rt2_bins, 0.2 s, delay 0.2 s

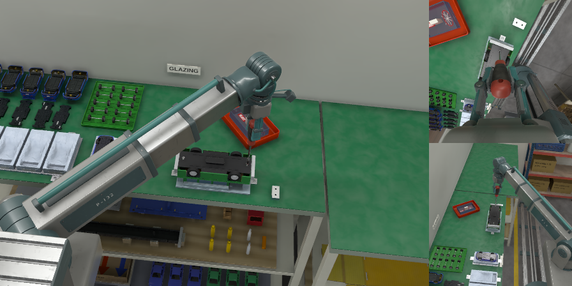R 493 -497 233, 0 0 -100, -92 -39 0, 28. Base. Camera -562 -425 1337, 67 2 -74, 9 -99 5

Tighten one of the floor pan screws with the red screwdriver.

0 128 129 128 128 128 42 194 128 128 128
